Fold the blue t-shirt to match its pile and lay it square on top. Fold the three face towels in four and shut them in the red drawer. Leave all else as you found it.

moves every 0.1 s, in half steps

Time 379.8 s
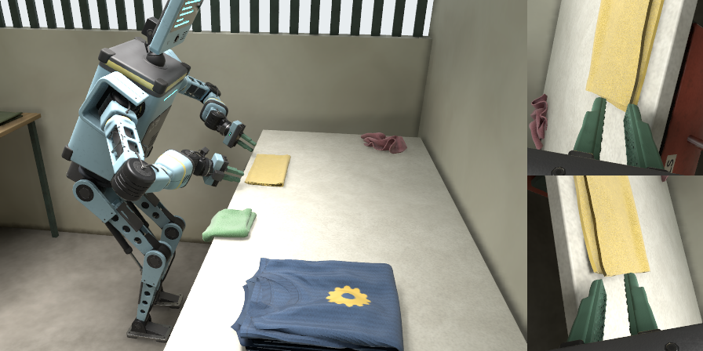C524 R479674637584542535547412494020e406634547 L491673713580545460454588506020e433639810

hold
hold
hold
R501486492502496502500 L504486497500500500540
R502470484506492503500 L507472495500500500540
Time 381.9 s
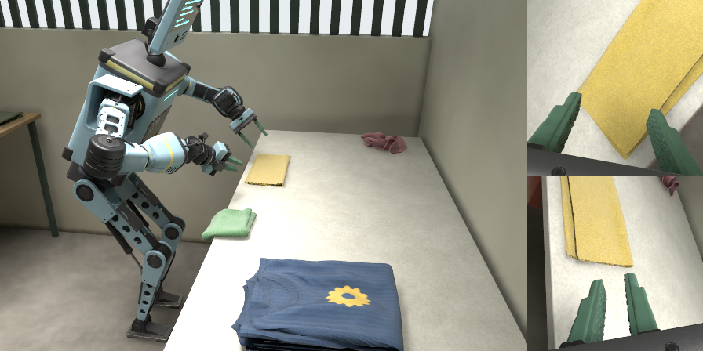C524 R477657624569549552562422491020e391612538 L497660697563574474423554467067e457641786

R496488486505496507500 L503492463489480528500
R496488486505496507500 L501496460487480528500
R496488488505494507500 L503496457487478528500
R496488486505494509500 L503498457489478528500
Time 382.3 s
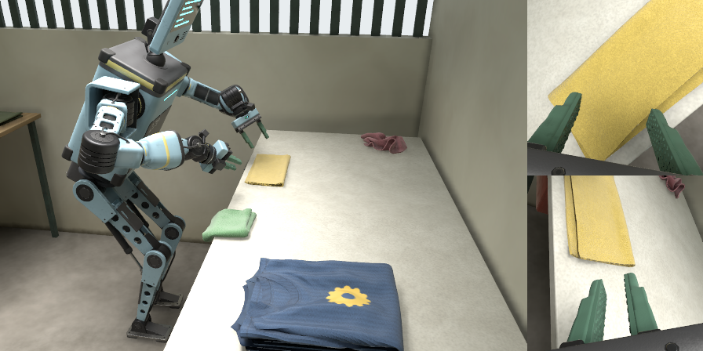C524 R476655621565551557567426491020e388609537 L497659688550583476420534450067e463643773

R498486484505496509500 L503500457489478528500
R498484484505496507500 L502502455489478528500
R496484482503496508500 L504504457495474523500e516496437
R496484482503496508500 L507504459502470518500e522480437
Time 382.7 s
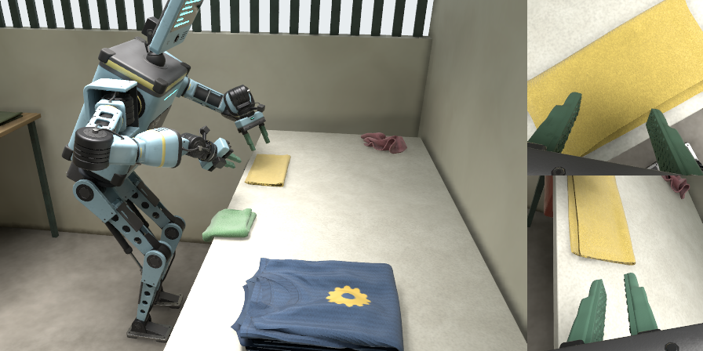C524 R476651618560553560571430491020e384607537 L498659679537591480426516434067e466644759

R496484482505498505500 L507508459506470515500e524470438
R498484482505498505500 L504512457506470515500e523468441
R498484482505496505500 L504512457506470515500e519466443
R496484484503496506500 L505514459506472513500e515468444
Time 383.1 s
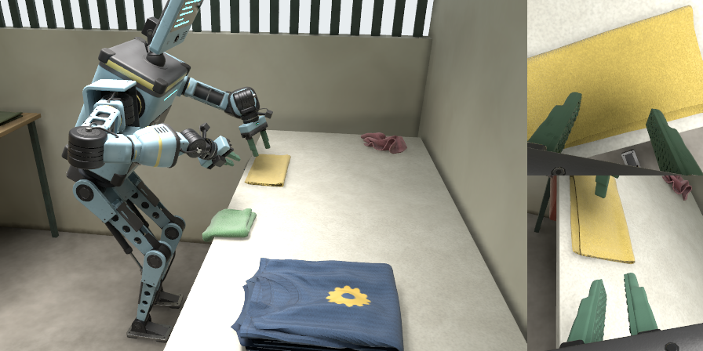C524 R475648614557553563574433490020e381606536 L499661671530595491439512421067e471637746

R498486482503498506500 L503516459504474514500e511470448
R498486484503498506500 L501518460504474514500e507470449
R498488486503498506500 L503516461504476512500e505470449
R496488486503498504500 L503518463503478510500e504470451
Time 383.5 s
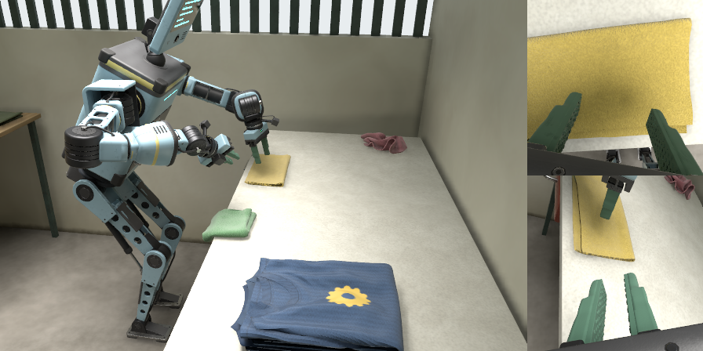C524 R475645610553555565577437490020e379605536 L500666661520598500457509410067e473630734

R496490486503498504500 L504518465503478510500e500474454
R498490486503498504500 L502516466503480510500e496482450
R498490488503498504500 L502516467503482510500
R499490490503498504500 L502516469503482510500
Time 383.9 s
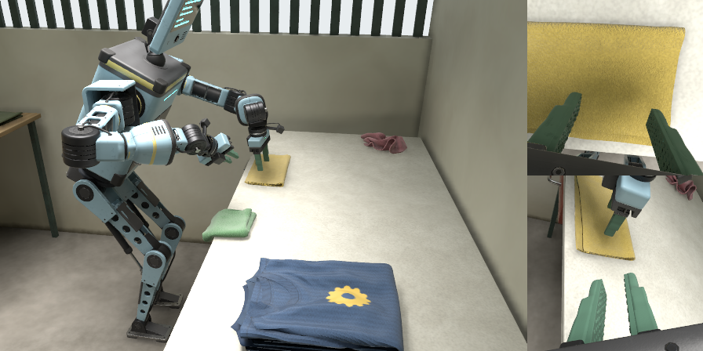C524 R474643608551555567579439490020e377605536 L500669653512599506470509405067e472626724

R499490490502500504500 L502514469503484508500
R499492490503500504500 L500514472503486506500
R499494490 L501514474501486506500
R499494492502498502500 L501514476501486506500
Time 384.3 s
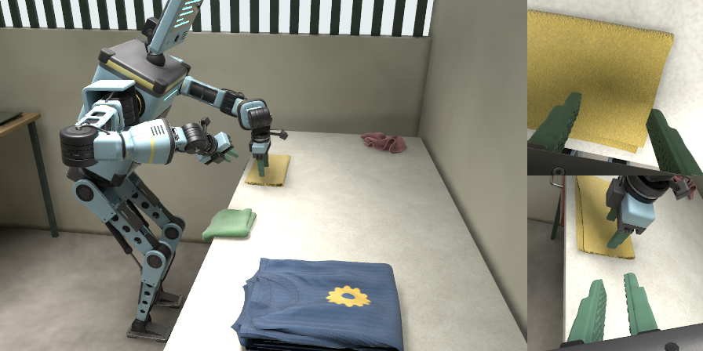C524 R474641605549555568580441489020e376605536 L501672647506599509481510402067e469625714

R499492492502498502500 L501514476503486506500
R499494492 L501512478503488506500
R499498494500500502500 L500508486501494504500
hold
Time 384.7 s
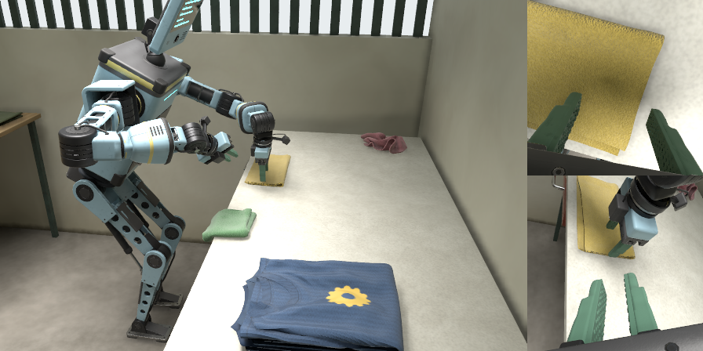C524 R473640604548555569581442489020e376605536 L501675643501599511487511401067e466624706

hold
hold
R498500500 L500512500
L500524502
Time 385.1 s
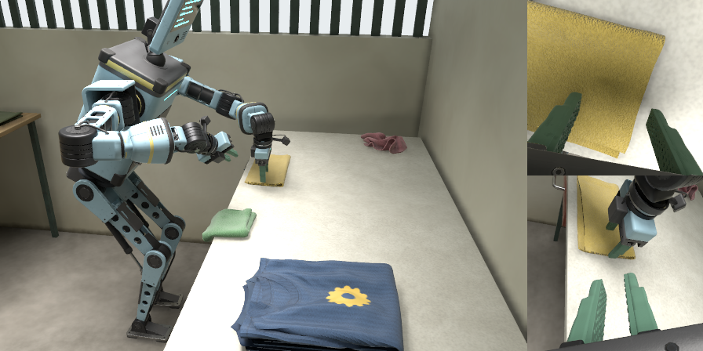C524 R473640604548555569581443489020e376605536 L501676644501599510487510401067e466625706

R500500500 L500530502502500500500
L502528502
L500516502
L500504500
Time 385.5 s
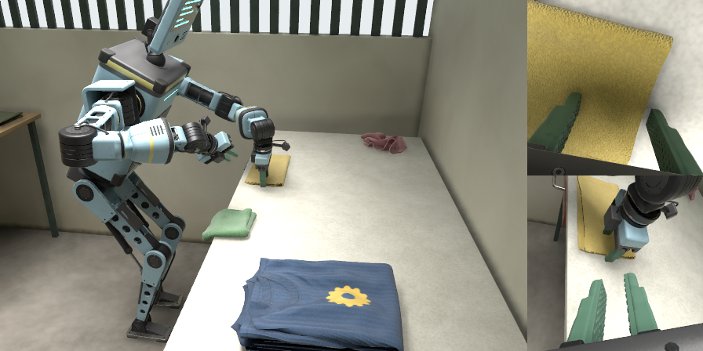C524 R473640604548555569581443489020e376605536 L501681644502599511487511401067e465627706

L500500500
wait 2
L500502500
L500504500
L500504500
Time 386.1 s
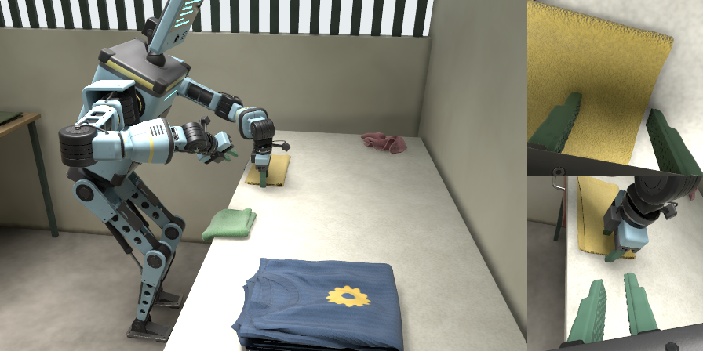C524 R473640604548555569581443489020e376605536 L501681644502599511487511401066e465627706

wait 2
L501502506504500499472
L502502514508500499500
L503502520510500499500
L503502520510500499500
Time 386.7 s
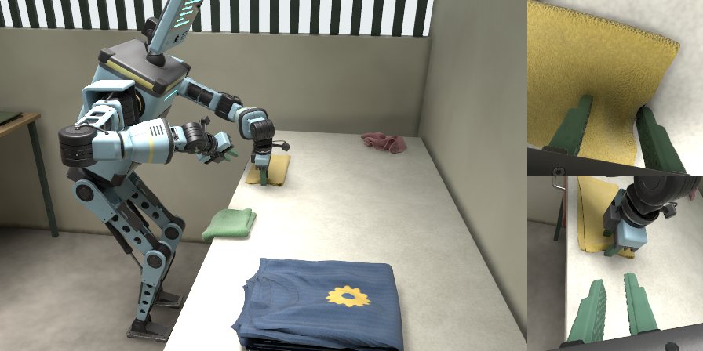C524 R473640604548555569581443489020e376605536 L501681646502599515487515402039e465627706

hold
L503500504504500499500
hold
hold
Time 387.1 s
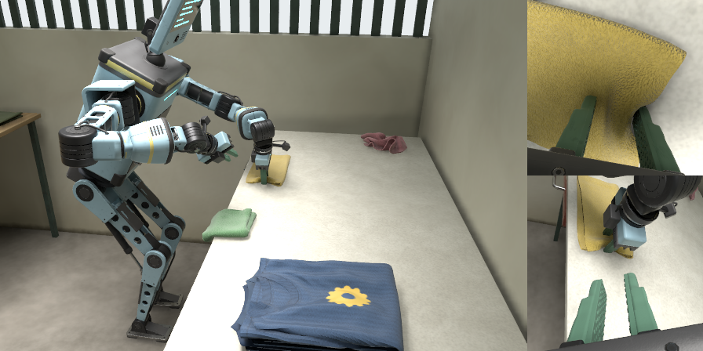C524 R473640604548555569581443489020e376605536 L501681647502598518487518403039e464627705

L501502504504500499490
L501500508506500499490
L501500510508500499490
L501498508506500499490
